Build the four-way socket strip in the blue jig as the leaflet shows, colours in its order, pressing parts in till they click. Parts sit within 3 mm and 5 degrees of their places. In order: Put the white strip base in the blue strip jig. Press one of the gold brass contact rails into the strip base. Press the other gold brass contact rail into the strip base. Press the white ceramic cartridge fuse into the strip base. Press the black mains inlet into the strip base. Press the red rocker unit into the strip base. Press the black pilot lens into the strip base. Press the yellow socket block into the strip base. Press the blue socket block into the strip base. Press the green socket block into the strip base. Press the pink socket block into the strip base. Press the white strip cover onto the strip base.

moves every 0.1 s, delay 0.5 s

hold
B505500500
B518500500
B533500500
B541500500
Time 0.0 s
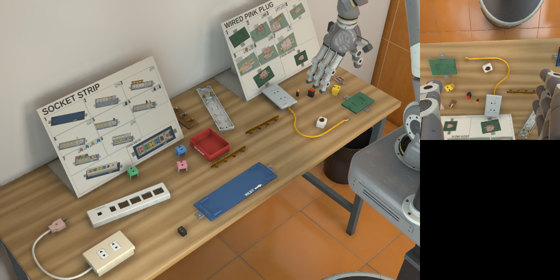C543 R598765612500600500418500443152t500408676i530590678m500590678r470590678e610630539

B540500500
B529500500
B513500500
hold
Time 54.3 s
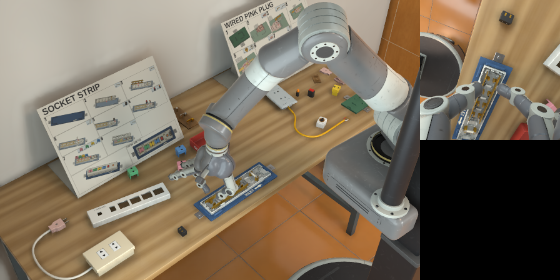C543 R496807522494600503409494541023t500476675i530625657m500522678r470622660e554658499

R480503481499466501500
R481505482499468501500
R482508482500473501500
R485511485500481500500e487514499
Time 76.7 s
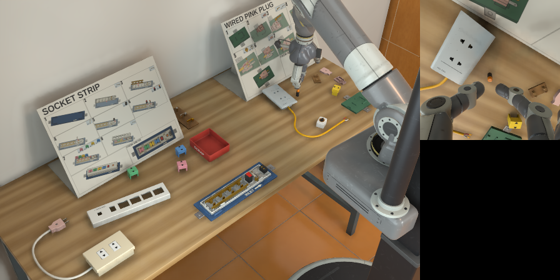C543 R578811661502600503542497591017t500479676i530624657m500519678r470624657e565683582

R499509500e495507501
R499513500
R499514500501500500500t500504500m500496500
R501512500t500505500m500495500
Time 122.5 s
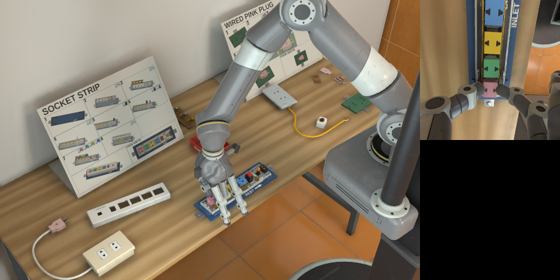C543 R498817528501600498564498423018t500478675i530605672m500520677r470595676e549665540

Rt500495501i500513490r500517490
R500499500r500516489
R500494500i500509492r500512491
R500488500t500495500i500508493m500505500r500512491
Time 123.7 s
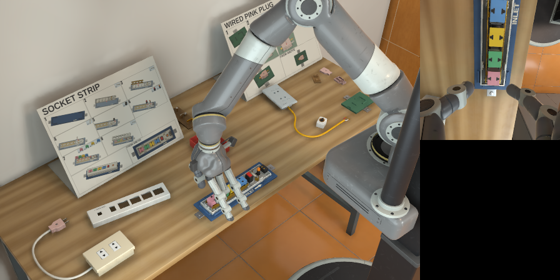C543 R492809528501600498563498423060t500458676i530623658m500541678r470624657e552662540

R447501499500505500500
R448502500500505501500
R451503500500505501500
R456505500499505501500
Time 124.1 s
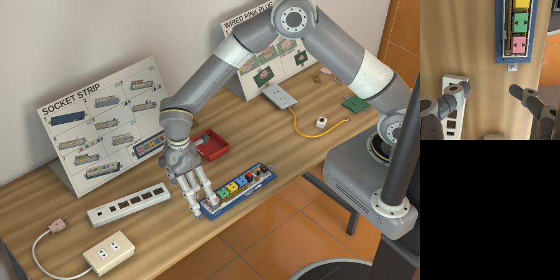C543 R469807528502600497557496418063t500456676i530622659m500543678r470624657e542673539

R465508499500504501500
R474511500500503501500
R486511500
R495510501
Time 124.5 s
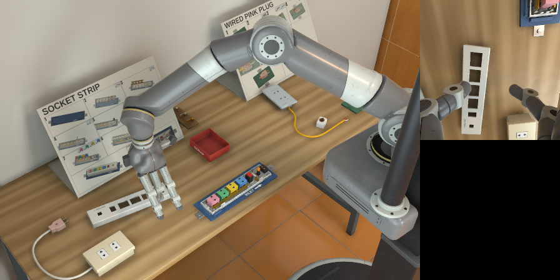C543 R446807528503600496550495414064t500456676i530623659m500543678r470624657e530691535

R499505500
hold
R500500500
hold
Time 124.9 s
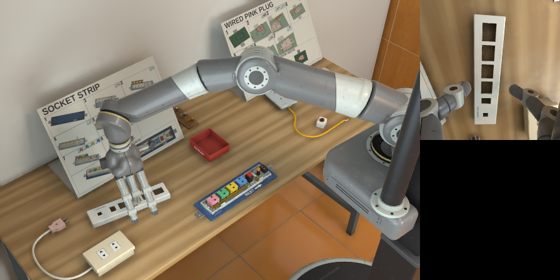C543 R435812528504600495546494411064t500456676i530623659m500543678r470624657e524707532

hold
hold
R500503500
R500507500
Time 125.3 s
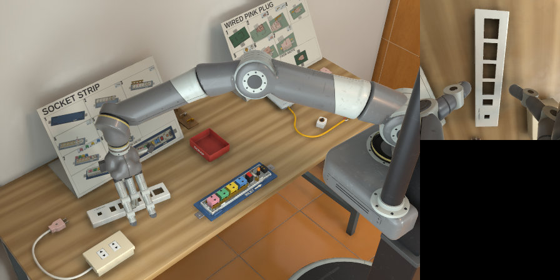C543 R434813528503600495546495412064t500456676i530623659m500543678r470624657e524707532

R500511500
R500513500
R501514500
R501513500t500504500i500502498m500496500
R500510500t500505500
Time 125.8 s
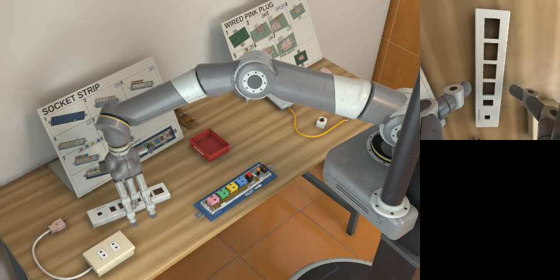C543 R434815528503600495546495412064t500456676i530623659m500543678r470624657e524708532

R500506500m500495500
R500503500t500505500m500495500
Rt500505500
Rt500505500m500500501
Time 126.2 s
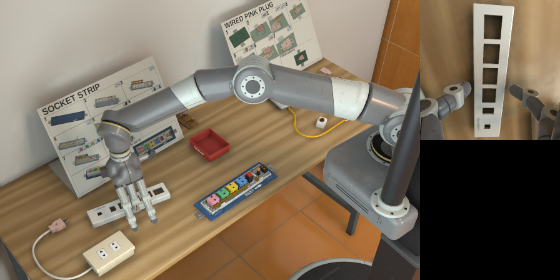C543 R434821528503600495546495412063t500456676i530623659m500542678r470624657e523712532

Rt500505499i500502498m500492499r500499501
Rt500515496i500499501m500474493r500494505
Rt500525492i500495504m500459485r500493506
Rt500528491i500492506m500457483r500492506
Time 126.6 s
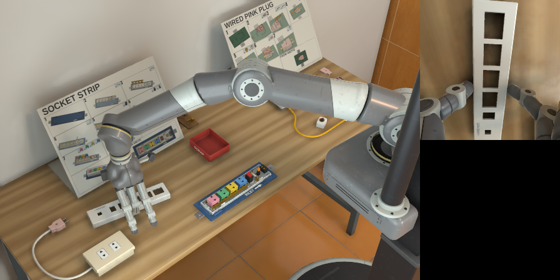C543 R434823528502600495546495412053t500462676i530622659m500538678r470624657e523714531

Rt500529490i500491507m500456482r500492506
R500497500i500492506r500492506
R500491500i500492505r500492505
R502483500500502500500r500492505
R506476501500505500500i500496503r500492505
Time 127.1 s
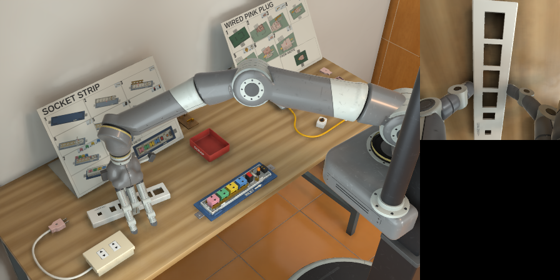C543 R434823528502600495546495412049t500463675i530617663m500536678r470618662e523714531

R512474503500512500500i500494504r500492505
R520478505500521500500i500494503r500492505
R527484506500528499500i500499500r500492504
R530489506500532499500i500500499
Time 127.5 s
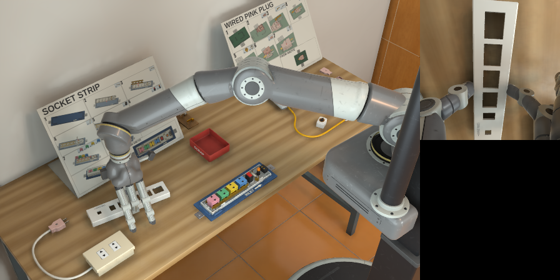C543 R434819528502600495545495411049t500463675i530607670m500536678r470608669e524710532

R531493506500534500500i500497501
R532495507500534500500r500497501
R532496507499534499500i500494503
R532498507499535499500i500495502
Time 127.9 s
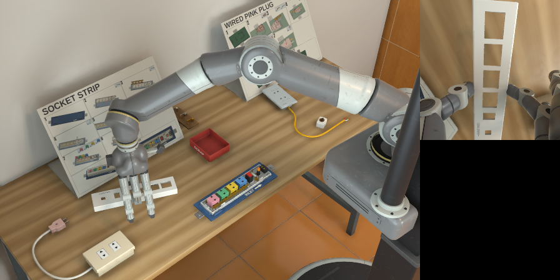C543 R443810530501600495516495401049t500463675i530601674m500536678r470599674e529694534

R532499506500534499500
R532499506500534500500e514478486
R532499506500534500500
R532500506500534499500
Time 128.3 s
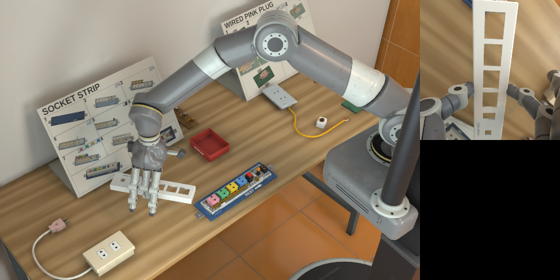C543 R457807532498600495464495407049t500463675i530599674m500536678r470595676e537678534

R532500506500534499500
R532500506500534499500
R532499506500534499500
R532499506500534499500
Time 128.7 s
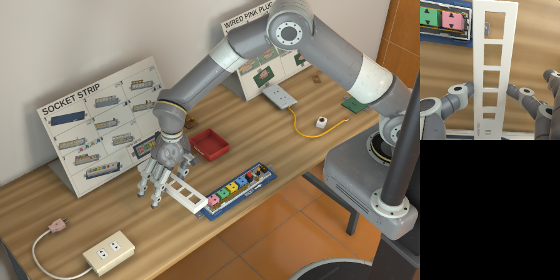C543 R471807535495600497421494439049t500463675i530595676m500536678r470594676e544668529

R532500506500534500500
R532500506501534500500
R532500506501534499500
R531501506500534499500
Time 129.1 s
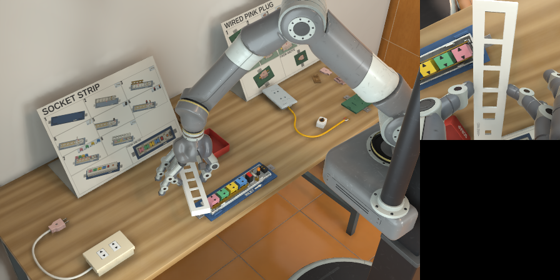C543 R485807538495600499401495488049t500464675i530595676m500536678r470594676e549661523

R531502506500531499500
R532502506500527499500
R528505506500519500500
R521512504500510500500
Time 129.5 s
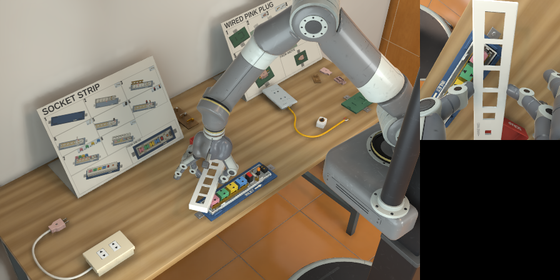C543 R500807540495600503409494541049t500464675i530595676m500536678r470594676e554656517

R512515503
R505513501
R502509500
hold
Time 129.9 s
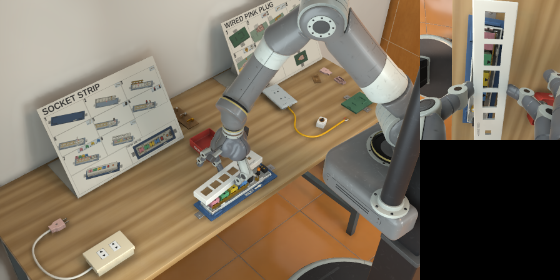C543 R513809543496600504433495574049t500464675i530595676m500536678r470594676e557654515

hold
hold
R500501499500501500500
R500503498
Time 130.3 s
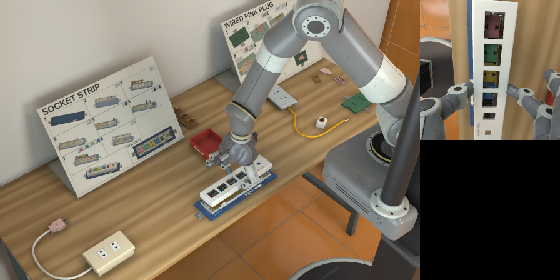C543 R517814544497600504436495576049t500464675i530595676m500536678r470594676e554656518

R500504499
R499504501
R500502500
R501501499
R502500498
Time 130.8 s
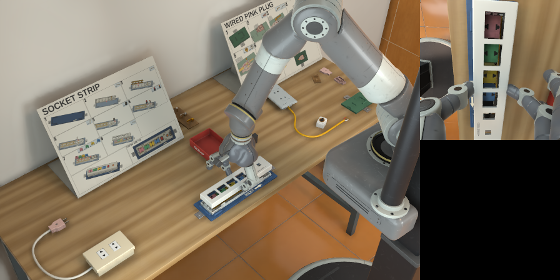C543 R516815543497600504436495577049t500464675i530595676m500536678r470594676e554657517

R502500498
R500501499
R499501501
R500502501
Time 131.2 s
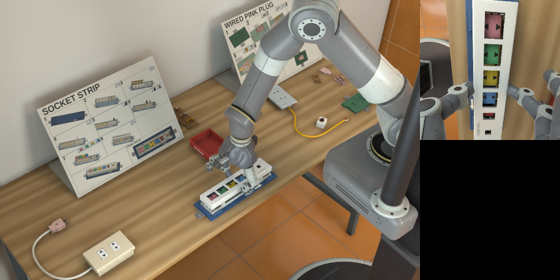C543 R516816543497600504436495577049t500464675i530595676m500536678r470594676e553657518

R500503501
R500503501
R500503500
hold
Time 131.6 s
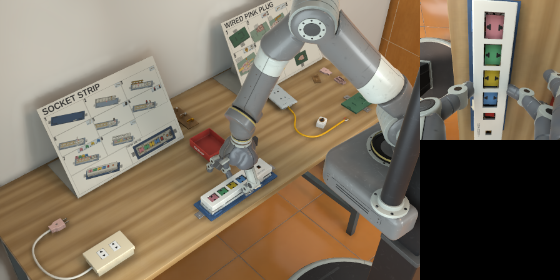C543 R516817543497600504436495577049t500464675i530595676m500536678r470594676e552658518

hold
R500500500
hold
hold
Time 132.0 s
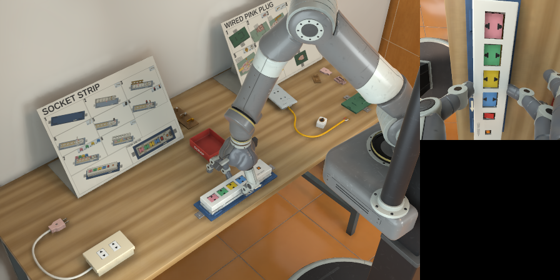C543 R517818543497600504436495577049t500464675i530595676m500536678r470594676e551659519

hold
R500502500
R500505500
R500507500
R500509501
R500511501
R500512500
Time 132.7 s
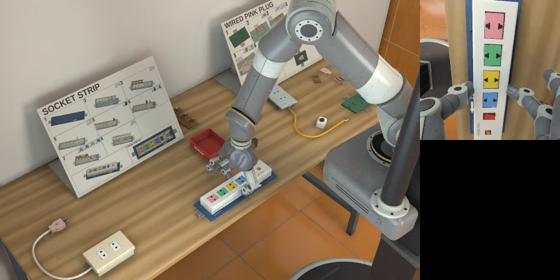C543 R516819543497600504436495577049t500464675i530595676m500536678r470594676e551659519

R500511500
hold
hold
R500503500
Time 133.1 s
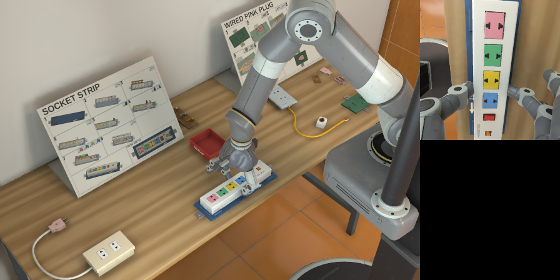C543 R516819543497600504436495577049t500464675i530595676m500536677r470594676e550659519

R500496500
R500496500
hold
hold
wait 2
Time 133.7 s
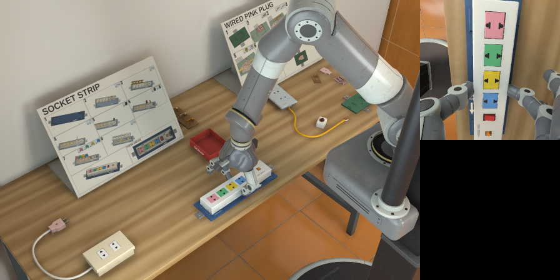C543 R516819543497600504436495577049t500464675i530595676m500536677r470594676e551659519

hold
R500502500t500515497m500477494
R500504500t500501500m500499500
R500503500t500499500m500501500
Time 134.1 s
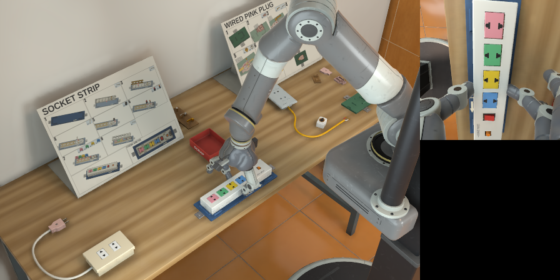C543 R516818543497600504436495577049t500463675i530595676m500536677r470594676e551659519

Rt500497500m500502500
Rt500496500m500503500
Rt500493500i500508496m500506500r500509496
Rt500492500i500516491r500517491
Rt500495501i500517491r500517491
